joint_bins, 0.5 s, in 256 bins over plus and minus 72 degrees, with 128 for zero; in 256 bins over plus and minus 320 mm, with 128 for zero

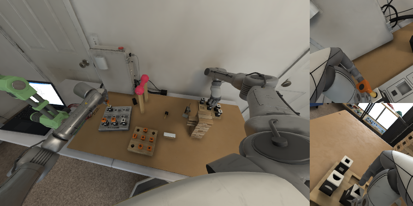R joints 51 65 -67 50 107 -104 -158, 508 -626 81, 0 0 -100, -87 49 0, 17, tips 15 27 134, 16 75 135, 7 47 80, -11 43 71. L joints 41 29 -37 92 28 -72 32, 739 155 131, 2 0 -100, -96 27 -1, 9, tips 16 -33 134, 17 -68 135, 7 -48 68, -11 -46 60. Torso joints 750. Base. Head -18 48. Camera 131 -26 697, 63 -21 -75, -31 -95 0

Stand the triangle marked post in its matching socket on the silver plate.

127 126 128 125 127 129 126 44 128 128 128 128 128 128 128 128 128 128 128 128 125 126 127 124 125 134 127 0 128 128 128 128 128 128 128 128 128 128 128 128 128 128 128 128 128 128
